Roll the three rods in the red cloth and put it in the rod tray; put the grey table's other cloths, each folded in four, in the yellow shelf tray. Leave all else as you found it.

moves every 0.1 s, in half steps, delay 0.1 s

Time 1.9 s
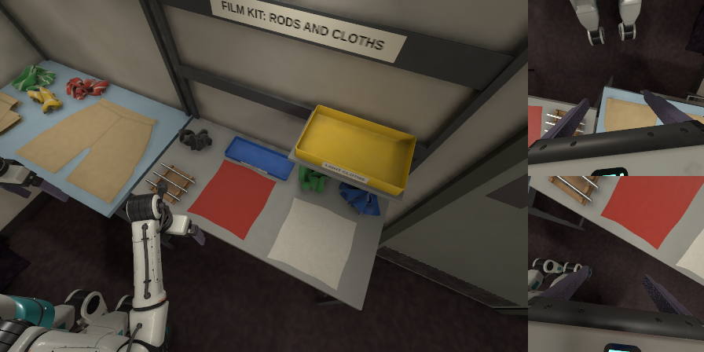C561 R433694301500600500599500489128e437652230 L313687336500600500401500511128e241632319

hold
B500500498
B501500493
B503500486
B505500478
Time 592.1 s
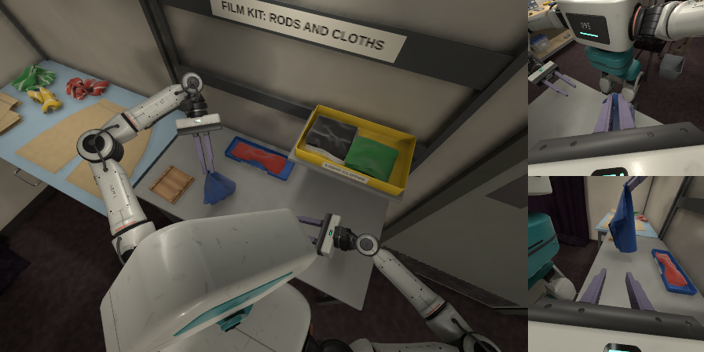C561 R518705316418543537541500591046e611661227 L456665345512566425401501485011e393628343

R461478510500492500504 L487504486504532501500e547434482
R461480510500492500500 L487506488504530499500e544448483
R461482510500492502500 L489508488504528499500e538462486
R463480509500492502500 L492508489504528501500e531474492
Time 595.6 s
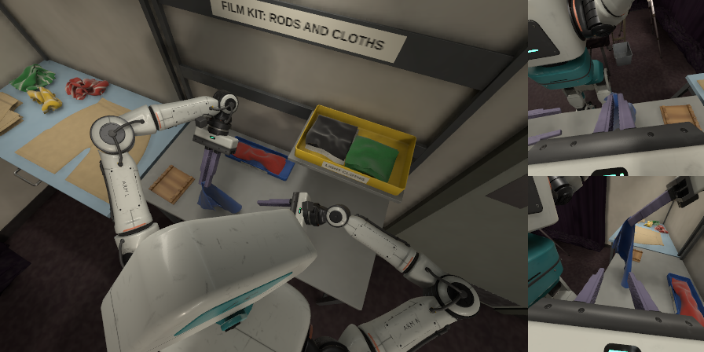C561 R493692323412542521523500597056e605654256 L451673339469570436410500544011e411612340

R498500500
R492500502
R486500501
R482500502
R474500503
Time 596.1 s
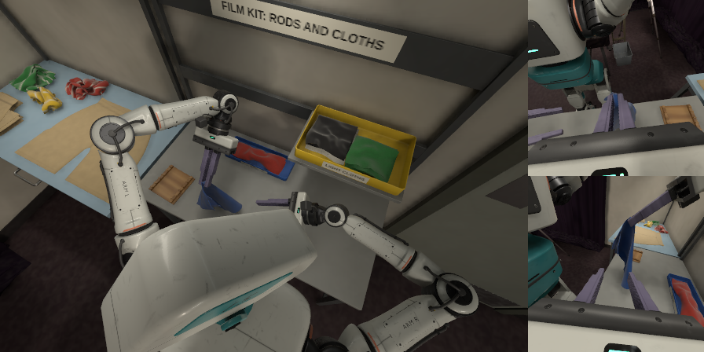C561 R491692323412542521523500597056e604654257 L451673339469570436410500544011e411612340

R468500504
R460500506
R453500507
R449500508
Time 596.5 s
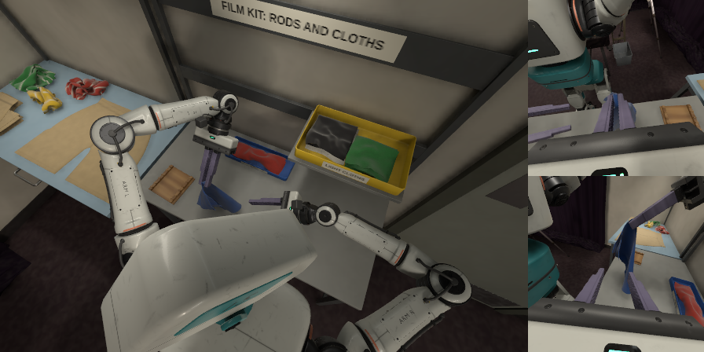C561 R484692324412542521523500597056e601653263 L451673339469570436410500544011e411612340

R449500508e470476543
R449502508e466472544
R451500508
R458500506
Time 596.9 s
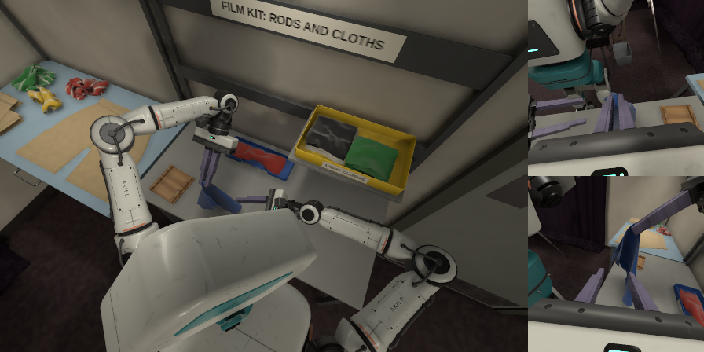C561 R473692326412542521523500597056e595648272 L451673339469570436410500544011e411612340

R464500505
R472500504
R480500504
R486500503
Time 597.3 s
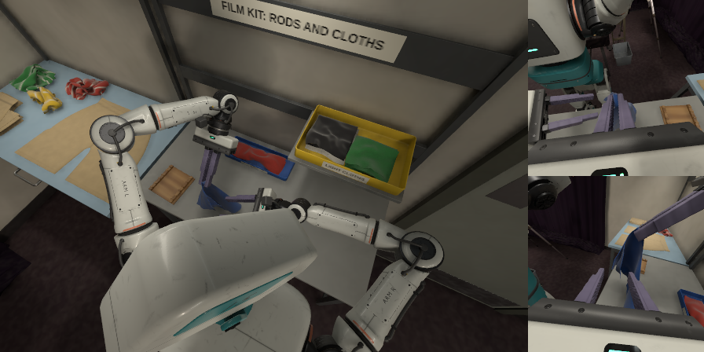C561 R465692327412542521523500597056e589645279 L451673339469570436410500544011e411612341

R492500502
R496500501
hold
hold
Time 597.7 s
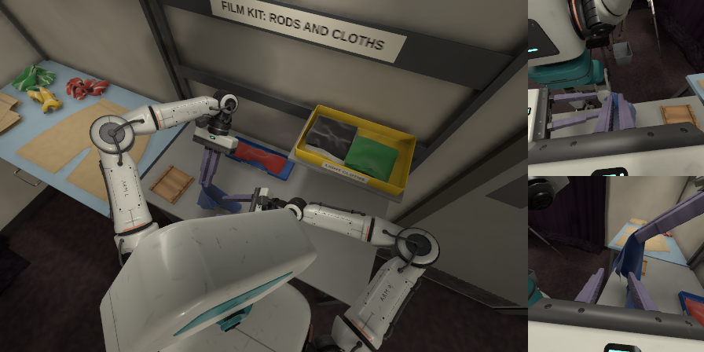C561 R463692327412542521523500597056e587644280 L451673339469570436410500544011e411612340

R498500500
R494502501
R488506502
R485508505500500500497
R479510506
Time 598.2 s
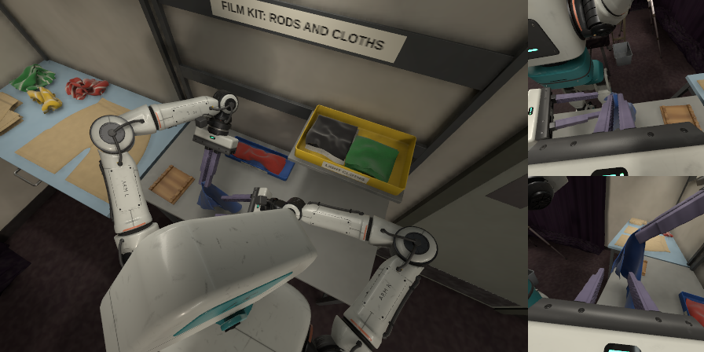C561 R461692328412542521523500597056e586644281 L451673339469570436410500544011e411612340

R473512507
R471514508
R473512507
R476510505
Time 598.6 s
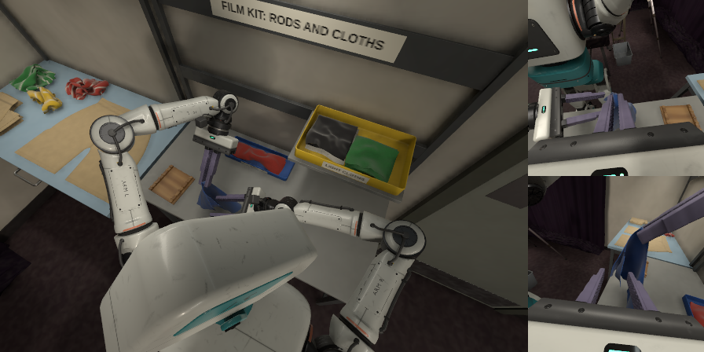C561 R456695329412542521523500597053e581644286 L451673339469570436410500544011e411612340

R480508504
R489506504
R495504503
R496502501500502500497
